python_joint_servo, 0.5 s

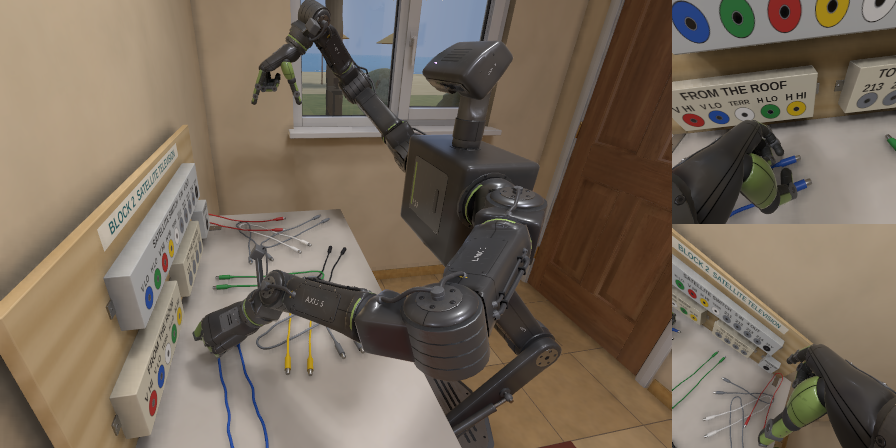R joints 144 53 -95 93 -79 97 -139, 431 -273 457, 0 0 -100, 100 0 0, 72, tips 15 -12 123, 15 105 124, 6 44 75, -10 40 66, -21 39 60. L joints 85 44 -104 98 44 -39 102, 584 125 36, 11 -49 -87, -97 -22 0, 10, tips 17 -29 107, 17 -65 108, 7 -43 74, -10 -40 66, -22 -39 60. Torso joints 376. Base. Camera 478 693 574, -20 -87 -45, -98 21 3
right.servo_j([2.509, 0.926, -1.665, 1.630, -1.386, 1.700, -2.432])
right.gripper.move(0.072)
right.move_thumb(0.015, -0.012, 0.123)
right.move_index(0.015, 0.105, 0.124)
right.move_middle(0.006, 0.044, 0.075)
right.move_ring(-0.010, 0.040, 0.066)
right.move_little(-0.021, 0.039, 0.060)
left.servo_j([1.478, 0.772, -1.816, 1.702, 0.770, -0.685, 1.773])
left.gripper.move(0.010)
left.move_thumb(0.017, -0.029, 0.107)
left.move_index(0.017, -0.065, 0.108)
left.move_middle(0.007, -0.043, 0.074)
left.move_ring(-0.010, -0.040, 0.066)
left.move_little(-0.022, -0.039, 0.060)
torso.move(0.376)
base.move(0.000, 0.000, 0.000)

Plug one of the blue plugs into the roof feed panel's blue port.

right.move_index(0.015, 0.106, 0.124)
right.move_little(-0.020, 0.039, 0.060)
left.servo_j([1.417, 0.740, -1.816, 1.603, 0.747, -0.604, 1.741])
left.move_little(-0.021, -0.039, 0.060)
